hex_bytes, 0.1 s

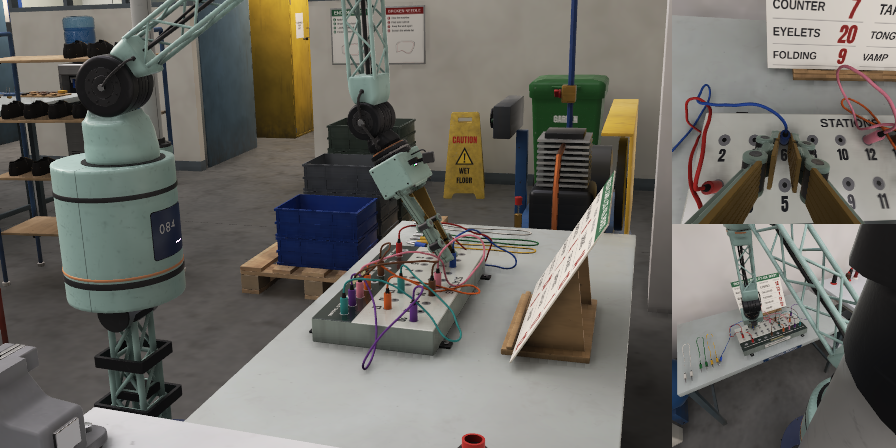R 224 550 1747, 45 86 -24, -47 0 -88, 14. Base. Camera 633, -1 26 96, 100 4 0

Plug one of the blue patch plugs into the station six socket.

800800800800800800DD4800800800
